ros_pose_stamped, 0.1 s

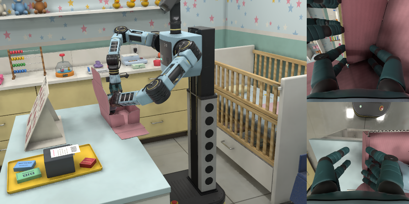R 390 -153 916, 1 2 -100, -7 100 2, 36, tips 18 -27 131, 19 25 131, -19 26 131, -19 -26 131. L 464 -108 878, 19 -90 -39, -7 39 -92, 51, tips 18 34 131, 19 -33 131, -19 -34 131, -19 34 131. Base. Camera 701 1657 1481, -27 -91 -32, -95 31 -5
right_pose: {position: {x: 0.3901, y: -0.1534, z: 0.9157}, orientation: {x: -0.036, y: 0.999, z: 0.012, w: 0.003}}
right_gripper: {position: 0.0358}
right_thumb: {thumb_x: 0.0184, thumb_y: -0.0267, thumb_z: 0.1311}
right_index: {index_x: 0.0186, index_y: 0.0253, index_z: 0.1311}
right_middle: {middle_x: -0.0186, middle_y: 0.0263, middle_z: 0.1313}
right_ring: {ring_x: -0.0186, ring_y: -0.0265, ring_z: 0.1313}
left_pose: {position: {x: 0.4635, y: -0.1084, z: 0.8778}, orientation: {x: -0.082, y: 0.830, z: -0.548, w: 0.058}}
left_gripper: {position: 0.0509}
left_thumb: {thumb_x: 0.0184, thumb_y: 0.0341, thumb_z: 0.1308}
left_index: {index_x: 0.0186, index_y: -0.0330, index_z: 0.1310}
left_middle: {middle_x: -0.0186, middle_y: -0.0337, middle_z: 0.1309}
left_ring: {ring_x: -0.0186, ring_y: 0.0344, ring_z: 0.1311}
base: {forward: 0.0000, left: 0.0000, turn_left: 0.000}

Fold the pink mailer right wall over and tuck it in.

right_pose: {position: {x: 0.3915, y: -0.1556, z: 0.9041}, orientation: {x: -0.035, y: 0.999, z: -0.001, w: 0.002}}
right_gripper: {position: 0.0400}
right_thumb: {thumb_x: 0.0184, thumb_y: -0.0263, thumb_z: 0.1311}
right_index: {index_x: 0.0186, index_y: 0.0295, index_z: 0.1333}
right_middle: {middle_x: -0.0186, middle_y: 0.0269, middle_z: 0.1320}
right_ring: {ring_x: -0.0186, ring_y: -0.0266, ring_z: 0.1312}
left_pose: {position: {x: 0.4630, y: -0.1074, z: 0.8751}, orientation: {x: -0.084, y: 0.835, z: -0.542, w: 0.053}}
left_gripper: {position: 0.0346}
left_thumb: {thumb_x: 0.0186, thumb_y: 0.0348, thumb_z: 0.1309}
left_index: {index_x: 0.0186, index_y: -0.0232, index_z: 0.1293}
left_middle: {middle_x: -0.0186, middle_y: -0.0027, middle_z: 0.1222}
left_ring: {ring_x: -0.0186, ring_y: 0.0342, ring_z: 0.1311}
base: {forward: -0.0001, left: 0.0001, turn_left: 0.000}
